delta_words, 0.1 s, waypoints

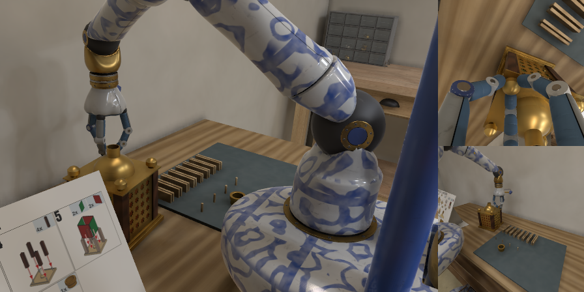R -235 375 836, 0 100 0, 85 0 -52, 20, tips 0 -17 146, 16 9 146, -16 9 146. Base. Camera 542, 2 39 92, 100 -6 0

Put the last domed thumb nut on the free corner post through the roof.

R near 1 ccw 30 open 4t500497500i501500500m499501500 B500501500
